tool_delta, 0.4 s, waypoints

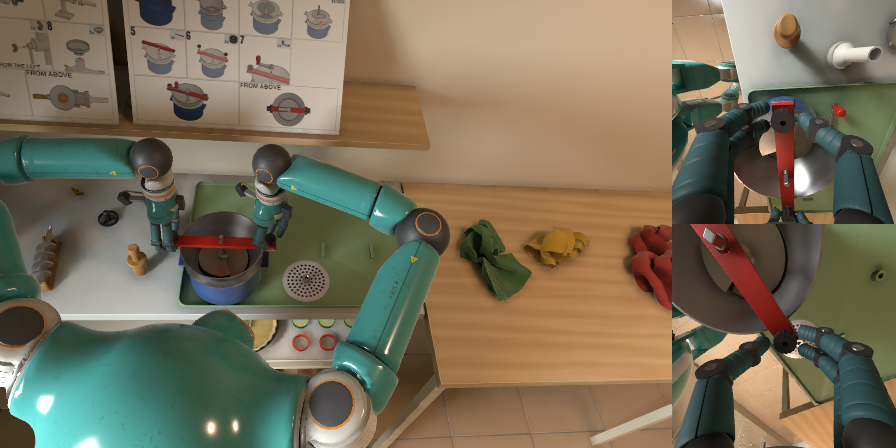R -38 859 599, 0 100 0, 44 0 90, 30, tips 0 -24 146, 12 23 146, -12 23 147. L -251 864 590, 0 100 0, 5 0 100, 30, tips 0 24 145, 12 -23 147, -12 -23 147. Base. Camera 1033, 10 79 60, 99 -13 0

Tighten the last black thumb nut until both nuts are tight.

R499501500500501389501t500500500i500500500m500500500 L501500499499500392499t500500500i500500500m500500500 B500500500
